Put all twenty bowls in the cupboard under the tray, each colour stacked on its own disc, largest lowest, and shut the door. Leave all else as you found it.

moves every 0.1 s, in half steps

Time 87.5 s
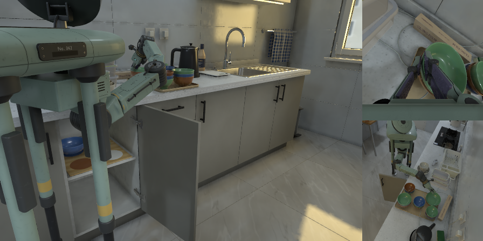C519 R425552646456566561551463578007e473541526

hold
hold
hold
hold
hold
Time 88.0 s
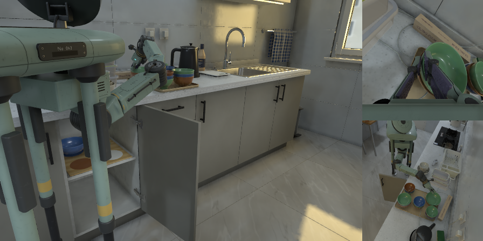C519 R425551646456566561551462577007e474541526

hold
R500494500504500498500
R500488500508500495500
R500484498509500493500
R500486498507500493500
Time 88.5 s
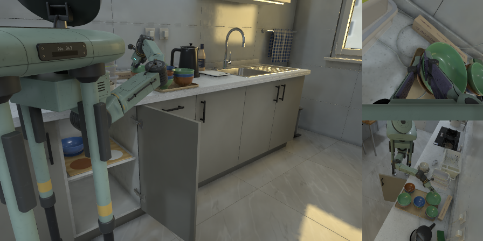C519 R425550646458565563550458576007e474540525

hold
hold
hold
R503480494
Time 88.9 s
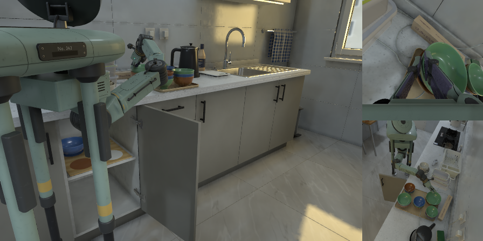C519 R425549646458564564550457575007e474539524

R507460485504498500500
R517444468506498503500
R524442452508496505500
R528446433508494505500
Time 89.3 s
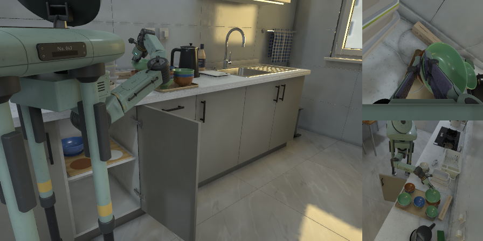C519 R429539640456561566550456575007e479536519

R527456417506494505500e560488431
R522468404505496506500
R515476392504496504500
R506484387
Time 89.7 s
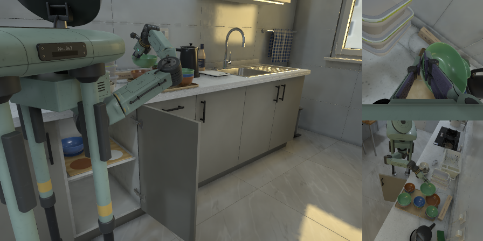C519 R433532620452557567549455574007e492535502

R500488388502498502500
R496492390500498502500
R496494390
R494496388498498500500
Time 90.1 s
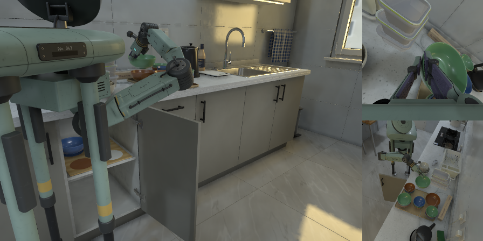C519 R433530595451556567550455574007e502534482

R492496390496498500500
R492498390496498500500
R492500388496496500500
R494502388494496499500
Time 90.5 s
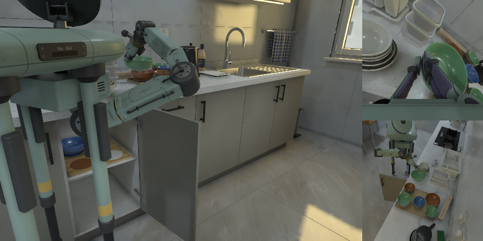C519 R432530572450558565549458576007e506536465

R494504388492496499500
R492506386492496499500e506520429
R492508388492494501500e504524431
R494510390490492501500
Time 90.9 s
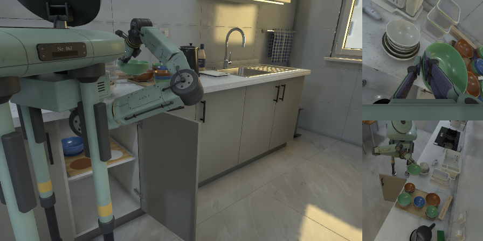C519 R430531548449562560547462580007e507540449

R498512388490492501500
R501516392488492501500
R504520389486490501500
R511526391486488503500
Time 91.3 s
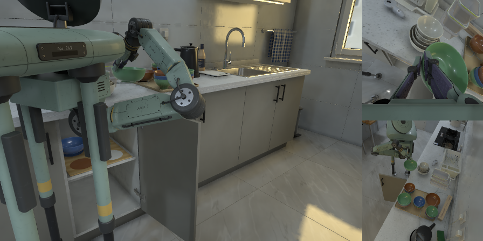C519 R430535524446567551543470585007e508549437

R517534392486486505500e499572448
R528542401485484509500
R537550413483484514500
R548562428483482517500
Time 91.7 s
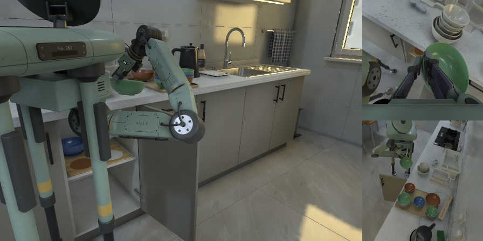C519 R436544503436567537536483592007e508568427

R553570445484484521500
R553582467484486523500e477620486
R549588484486490523500
R536592503490496523500
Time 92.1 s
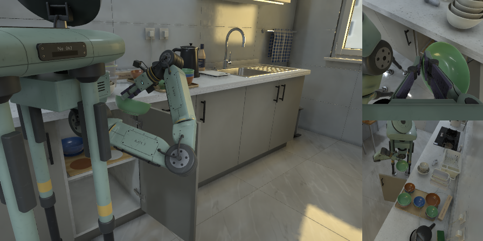C519 R447561495422558523528500596007e503595423

R521598516494500523500
R503596530498504520500e444614507
R490596541502508518500e436610508
R474592550505510516500e431602516
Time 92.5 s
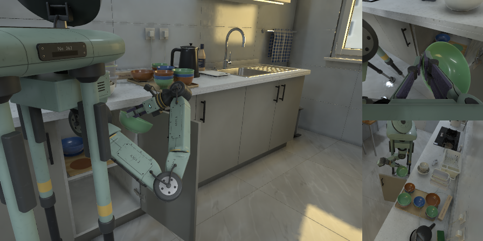C519 R448582501414545523530508595006e491621425

R465586555507510511500
R457580560509510507500
R453572562508508503500
R445566565510504499500
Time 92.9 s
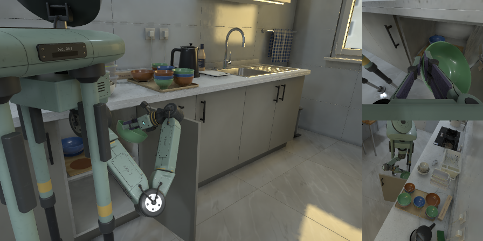C519 R439600513412537531535506593006e475640432

R442562567512502497500
R440558569511502493500
R436554572513502491500
R434550572513500489500
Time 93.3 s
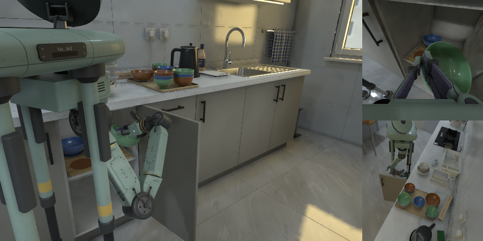C519 R426614529414538534536497593006e463650441

R436546570513498487500
R434546572513498485500
R432546574513498485500
R434542574513498485500e488508549
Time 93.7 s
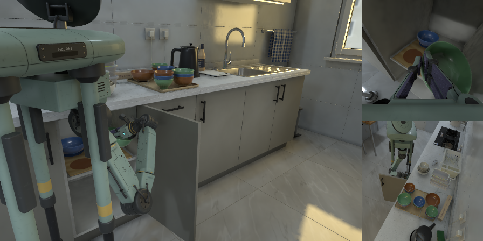C519 R412624544418544536533486593006e461652450

R430542576515498485500e489506557
R430540576515498483500e493504559
R434538574513500483500e497498560
R432538576513500483500e500494564
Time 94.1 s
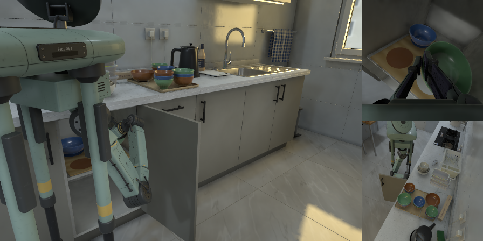C519 R396634561423551538528474592006e460653464

R434538576515500483500e500492566
R434538578515500483500
R436536576513502485500
R440532573511502485500
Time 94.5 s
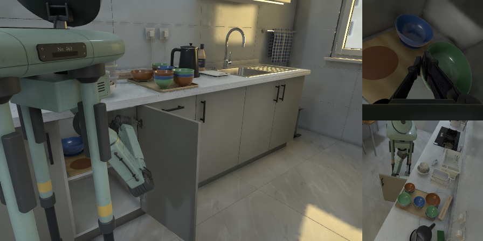C519 R381643577429557541524464590006e461650480

R446526567511502487500
R455518556509502487500
R464510545505502488500
R475506532505502490500
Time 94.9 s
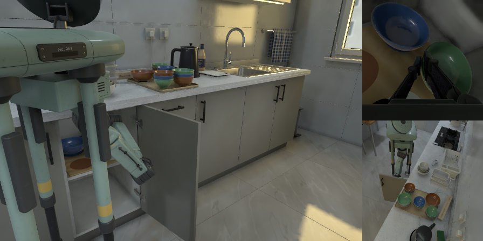C519 R371648589435563543520459589006e460644494

R482508522505500492500
R491514511
R499520506
R500514502
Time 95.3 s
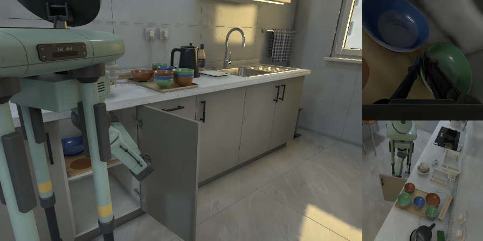C519 R368652592437564544518457588006e459643497

hold
hold
hold
R500504498
R498510498500500500519
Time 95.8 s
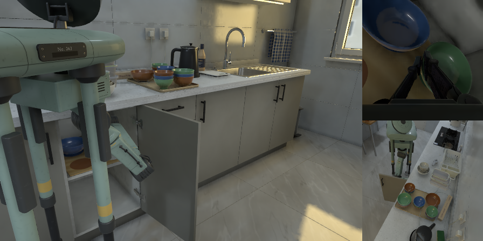C519 R368653592438564544519457588006e458644497

R498508498
hold
hold
hold
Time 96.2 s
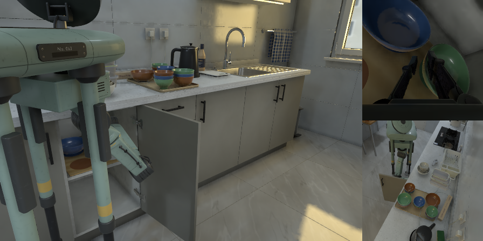C519 R368653591437564545519457588025e458644496

hold
hold
R500488498500498504500
R502470496503496506500
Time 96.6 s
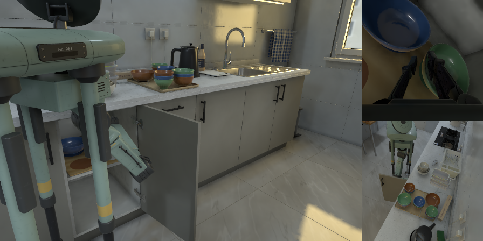C519 R368652591436563544519457588025e458644496

R507464487505492506500
R516470479506490503500
R529480463508488499500
R540490446510486497500e515516444
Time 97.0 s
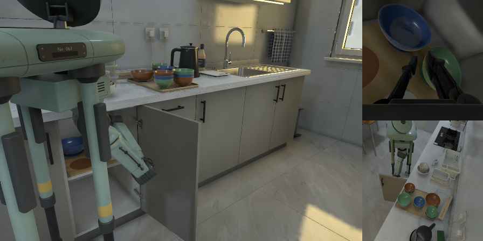C519 R372647586432560543514453587025e462644492

R552498431506484495500e518518430
R564500422500484496500e526510427
R573496417494486497500e530504427
R575494417490488499500
